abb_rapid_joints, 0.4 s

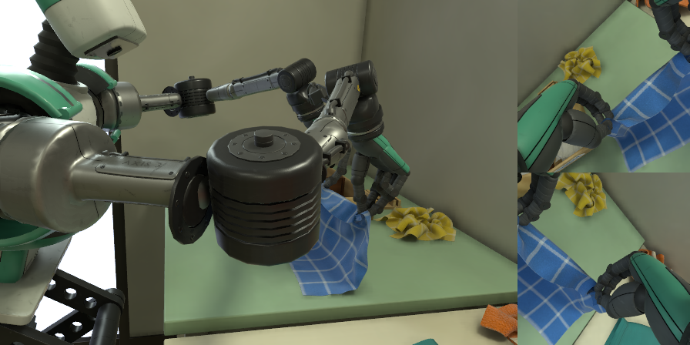R joints 105 34 -75 93 72 -87 44, 591 -75 140, -19 -5 -98, 96 22 -20, 0, tips 17 46 122, 23 55 124, 6 55 124, -10 43 56, -22 42 51. L joints 107 38 -78 98 71 -88 56, 579 91 140, -19 1 -98, -98 6 19, 0, tips 16 -42 122, 23 -55 124, 6 -55 123, -10 -43 56, -22 -42 51. Torso joints 140. Base. Camera 261 -688 377, 22 94 -26, 98 -21 4
T_ROB_R: MoveAbsJ [104.6,34.1,-74.8,93.5,71.8,-86.7,44.3], vmax, fine, tool0;
T_ROB_R: g_MoveTo 0.0;
T_ROB_R: Set_thumb [16.8,45.9,121.5];
T_ROB_R: Set_index [23.1,54.7,123.8];
T_ROB_R: Set_middle [6.5,54.7,124.3];
T_ROB_R: Set_ring [-9.8,42.8,56.2];
T_ROB_R: Set_little [-21.9,42.0,50.8];
T_ROB_L: MoveAbsJ [107.0,37.7,-77.9,98.5,71.4,-88.0,55.6], vmax, fine, tool0;
T_ROB_L: g_MoveTo 0.0;
T_ROB_L: Set_thumb [15.8,-42.3,121.9];
T_ROB_L: Set_index [23.3,-55.3,124.2];
T_ROB_L: Set_middle [6.4,-54.5,123.1];
T_ROB_L: Set_ring [-9.9,-42.7,56.1];
T_ROB_L: Set_little [-21.7,-41.5,51.2];
Set_torso [140.0];
Set_base [0.0,0.0,0.0];

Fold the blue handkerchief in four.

T_ROB_R: MoveAbsJ [103.5,32.8,-75.4,90.8,70.1,-84.5,43.2], vmax, fine, tool0;
T_ROB_R: Set_thumb [16.6,54.7,117.7];
T_ROB_R: Set_index [22.4,51.3,122.3];
T_ROB_R: Set_middle [5.8,49.4,121.9];
T_ROB_R: Set_ring [-10.7,42.5,55.6];
T_ROB_R: Set_little [-21.3,41.2,51.4];
T_ROB_L: MoveAbsJ [105.8,37.0,-78.6,96.4,69.2,-85.8,55.0], vmax, fine, tool0;
T_ROB_L: Set_thumb [16.8,-52.1,118.0];
T_ROB_L: Set_index [22.4,-50.6,122.6];
T_ROB_L: Set_middle [6.1,-51.1,121.5];
T_ROB_L: Set_ring [-10.2,-42.2,56.3];
T_ROB_L: Set_little [-21.1,-40.8,51.4];
Set_base [0.0,0.1,0.0];
